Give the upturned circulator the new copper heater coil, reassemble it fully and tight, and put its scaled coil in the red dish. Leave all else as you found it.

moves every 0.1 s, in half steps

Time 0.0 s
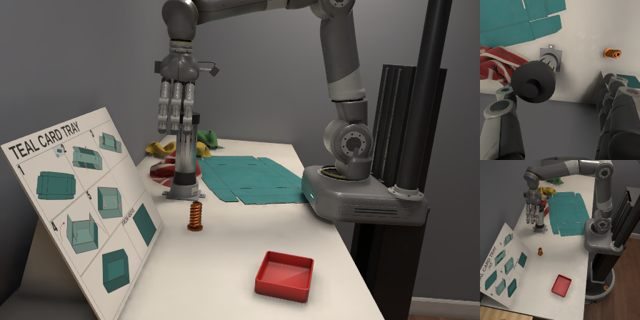C514 R460546534500600500506500400152t500407676i530590678m500590678r470590678e556459550

hold
R500496500
R500488500e500488500
R500478500e500476500
R500468500e500466500
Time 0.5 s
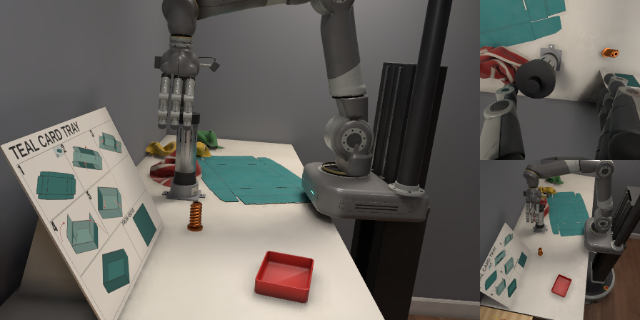C514 R460543534500600500506500400152t500407676i530590678m500590678r470590678e556456550

R500458500e500462500
R500448500e502460499
R500454500e502460499
R500458500e500460500
R500462500e498460501
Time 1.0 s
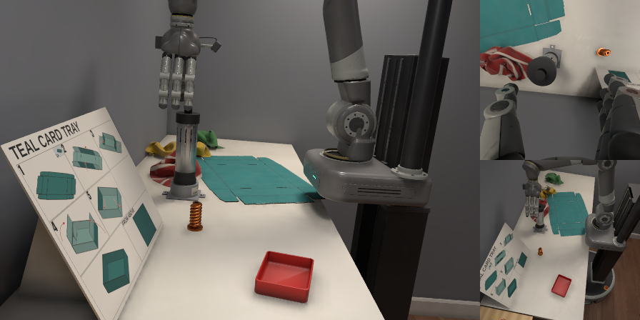C514 R460529534500600500506500400152t500407676i530590678m500590678r470590678e556445550

R500462500e500460500
R500460500e500460500
R500458500e500460500
R501462502e500460500
R500462500e500460500
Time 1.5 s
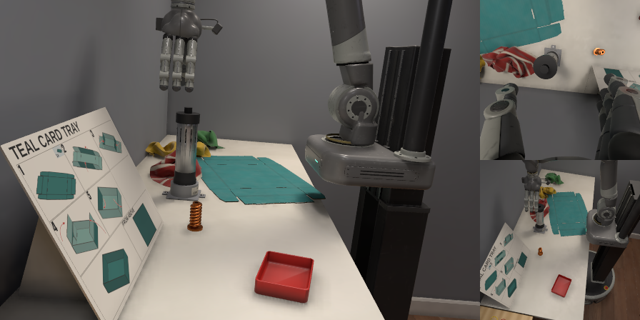C514 R460519534500600500506500400152t500407676i530590678m500590678r470590678e556434550

R500460500e500460500
R500460500e500460500
R500460500e500460500
R500460500e500460500
R500460500e500460500
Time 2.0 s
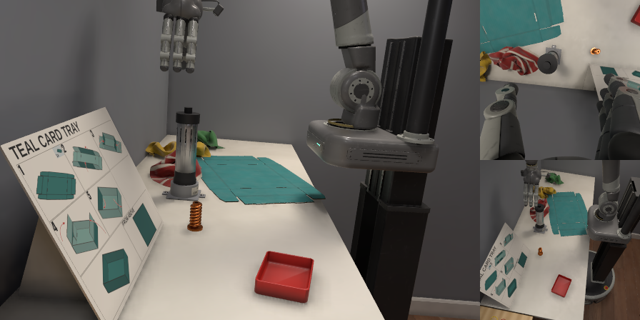C514 R460507534500600500506500400152t500407676i530590678m500590678r470590678e556423550

R500460500e500460500
R500462500e500460500
R500468500e498460501
R500478500e498466501
R500490500e500482500
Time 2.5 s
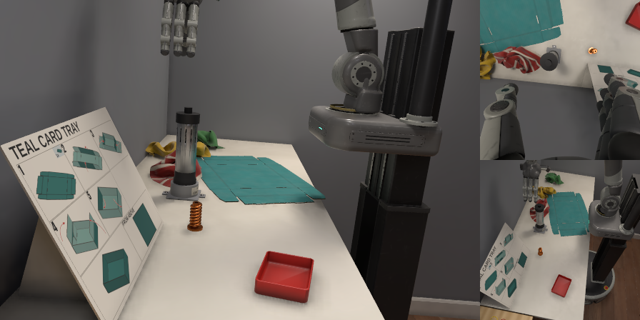C514 R460498534500600500506500400152t500407676i530590678m500590678r470590678e556412550

hold
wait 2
R501498502
hold
R501502502500512500500
R502508504500528500500
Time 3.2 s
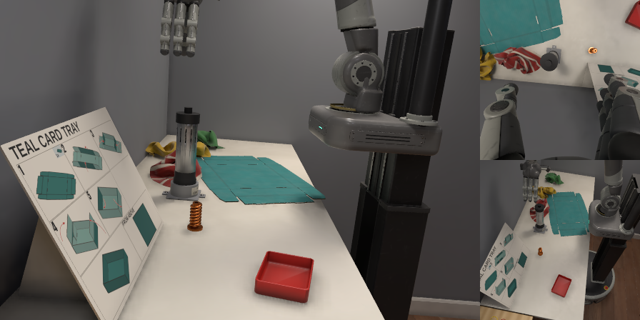C514 R460499534500600500502500400152t500407676i530590678m500590678r470590678e556411550

R503514505500550500500
R504520507500576500500t500501500i500499500m500499500r500499500
R507524510500590500500t500509500i500491500m500491500r500491500
R508526512500592500500t500512500i500488500m500488500r500488500
R505526511500592500500t500511500i500489500m500489500r500489500
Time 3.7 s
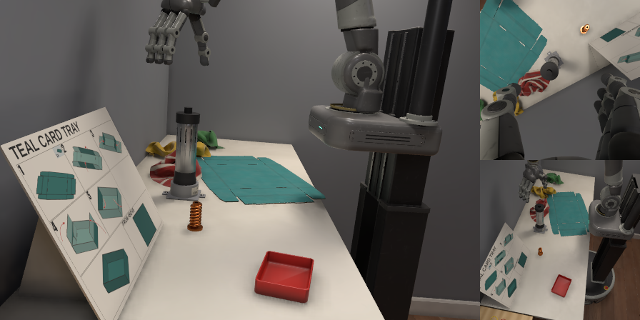C514 R461504536500600500443500418149t500412676i530584679m500584679r470584679e556411550

R505528511500594500500t500509499i500490499m500490499r500490499
R505526511500594500500t500507499i500490499m500490499r500490499
R507526510500594500500t500507500i500496500m500496500r500496500
R507526510501592502500t500507500i500496500m500496500r500496500
R507526510501592502500t500500501i500497500m500497500r500497500
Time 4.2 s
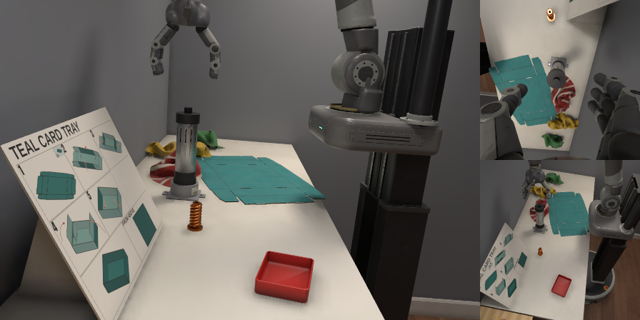C514 R463512539500600500400500504122t500426676i530571678m500571678r470571678e556411549

R505524511500594500500t500496500i500499500m500499500r500499500
R505526511500594500500t500503500i500499500m500499500r500499500
R505528511500592500500t500510501i500495501m500495501r500495501
R508526512500592500500t500505499i500499500m500499500r500499500
R507526510501594502500t500509500i500495500m500495500r500495500
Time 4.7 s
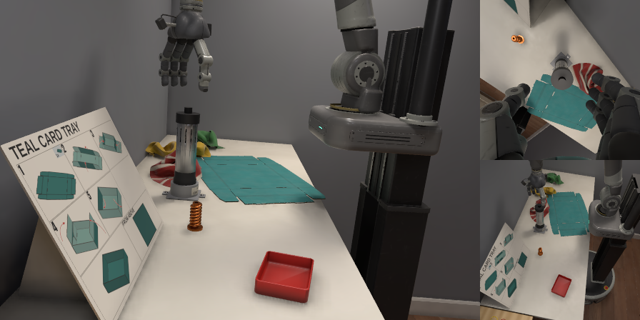C514 R465519542501600500435501576114t500430677i530567678m500567678r470567678e555412549

R505524511501590502500t500499499i500502500m500502500r500502500
R505518506500568500500i500502500m500502500r500502500
R504512503500542500500
R501506502500518500500
hold
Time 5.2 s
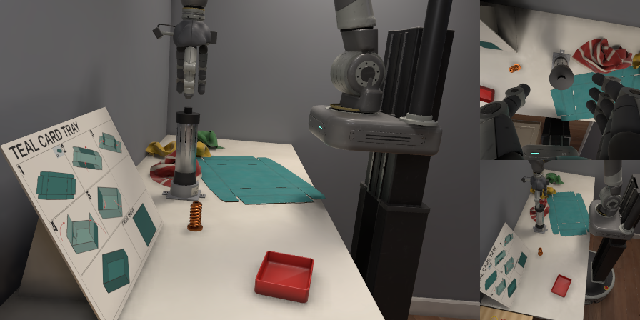C514 R466524543501600500493500600114t500430676i530568678m500568678r470568678e554412548

R501500502501500502500
hold
hold
hold
hold
hold
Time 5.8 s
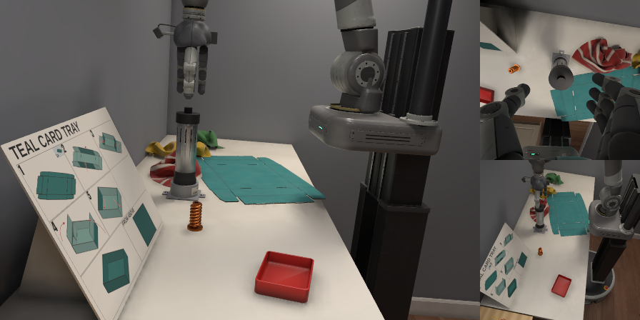C514 R466524544500600500493500600115t500430676i530568678m500568678r470568678e555412548

R500504500500514500500t500505500i500497500m500497500r500497500
R500510500500530500500t500513500i500489500m500489500r500489500
R501520502500552500500
R502528504500574500500i500489500m500489500r500489500
R502534504498586501500i500496500m500496500r500496500
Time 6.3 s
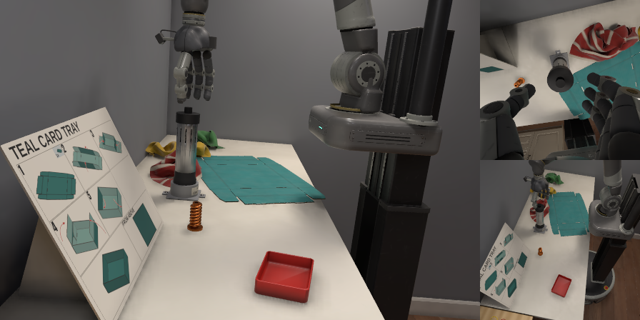C514 R466529544500600500532500595093t500441676i530557678m500557678r470557678e553412548

R502536504498590501500t500503500i500496500m500496500r500496500
R502538504500592500500t500496500i500498500m500498500r500498500
R501540502500592500500t500497500i500499500m500499500r500499500
R500542500500594500500t500503500i500495500m500495500r500495500
R500542500500594500500
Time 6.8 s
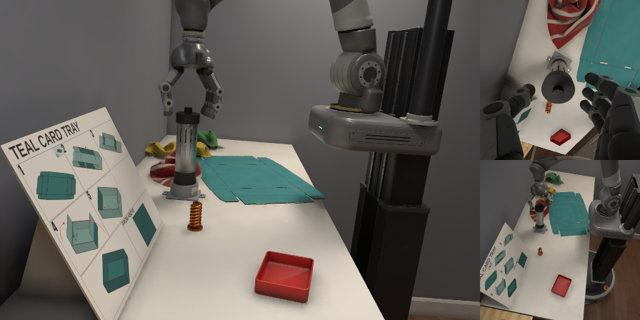C514 R466540545501600499594500533090t500440676i530554678m500554678r470554678e547414545

R500532500501572502500t500505500i500495500m500495500r500495500
R501520502501542502500t500505500
R503512501500526500500t500505500
R500510500500524500500t500501500
R499510498500524500500t500508499i500495499m500495499r500495499
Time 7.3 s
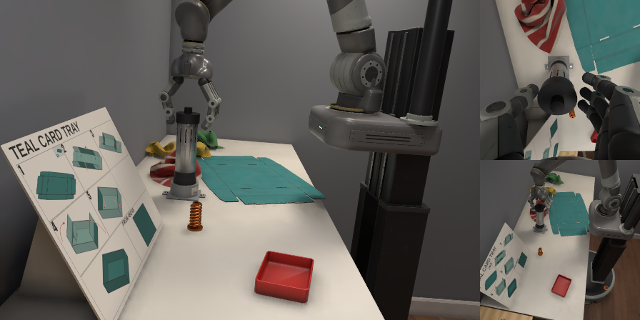C514 R466546545500600500599500488079t500447676i530549678m500549678r470549678e544416542

R500512500500522500500t500501500i500499500m500499500r500499500e494506474
R501512502500522500500t500502500e495510454
R501510497500524500500i500502500m500502500r500502500e494512445
R502512499502530499500e494518434
R501516502502534499500e490526422
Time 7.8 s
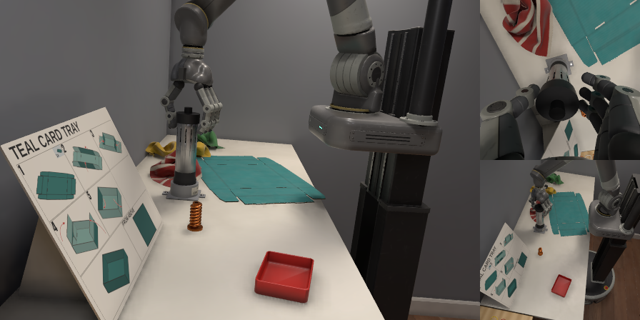C514 R467549545501600500593499464076t500449676i530548678m500548678r470548678e542419529

R500518500500536500500e490532418
R499518498500536500500e489538416
R500516500500534500500e489542420
R500516500501532502500e490544427
R500512500501526502500e492536444
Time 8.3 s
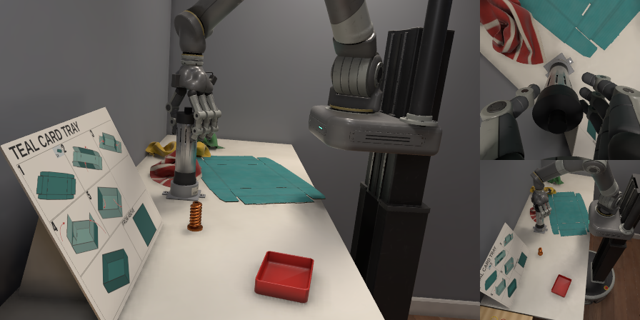C514 R466553544500600500578499437076t500449676i530548678m500548678r470548678e539430507

R501506502500512500500e495520473
hold
R499500503
hold
hold
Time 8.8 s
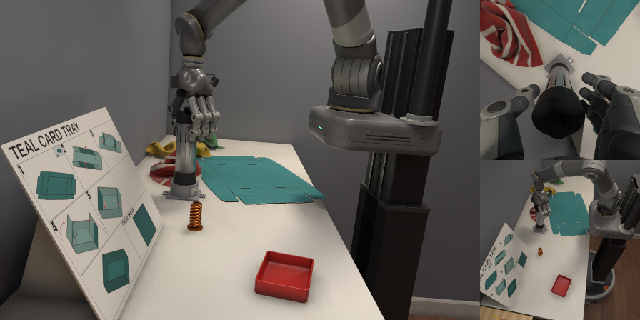C514 R466554545500600500572500431076t500449676i530548678m500548678r470548678e539432504

hold
hold
hold
R500502500t500503500i500497500m500497500r500497500
R497506499t500505500i500495500m500495500r500495500e495512485
R497510499e491520478
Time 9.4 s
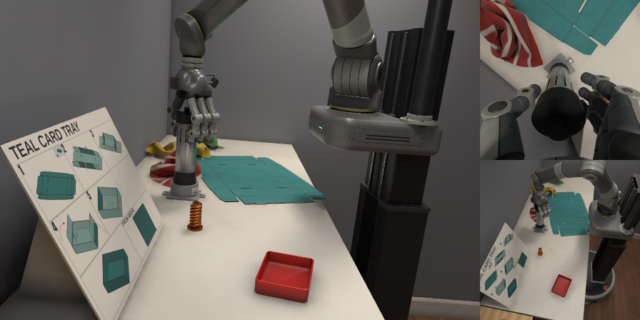C514 R466555545500600500572500431070t500452676i530545678m500545678r470545678e538433502

R496512497t500505500i500495500m500495500r500495500e490520480
R497510499t500505500i500495500m500495500r500495500e491518482
R498508501t500505500i500495500m500495500r500495500e494516483
Rt500505500i500495500m500495500r500495500e497514486
Rt500505500i500495500m500495500r500495500
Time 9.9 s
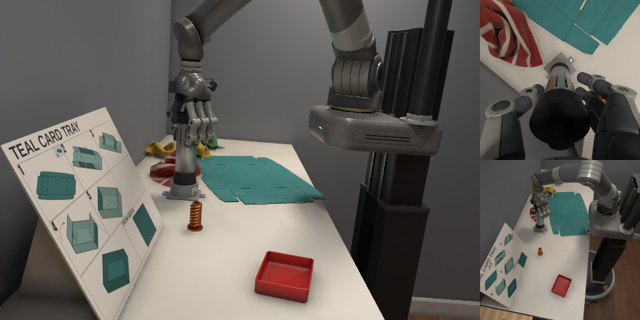C514 R465558544500600500572500431058t500458676i530539678m500539678r470539678e536438497

Rt500505500i500495500m500495500r500495500e500512487
R500500500500498500500t500501500i500495500m500499500r500495500e497516481
Ri500495500r500495500e499514485
Ri500495500r500495500e498512487
Ri500495500r500495500e499514485
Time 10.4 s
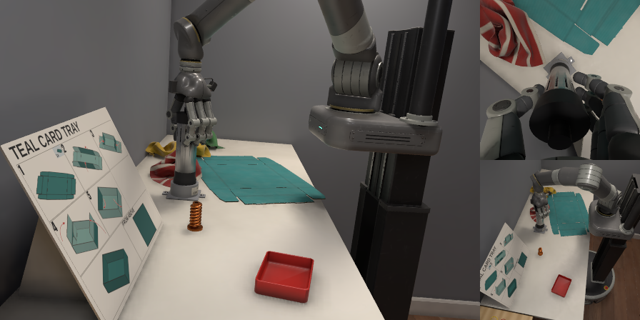C514 R465557544500600500573500432056t500459676i530532678m500538678r470532678e536441494

Ri500495500r500495500e499514485
R500500500500498500500i500495500r500495500e498514487
Ri500495500r500495500e498512487
Ri500495500r500495500
Ri500495500r500495500
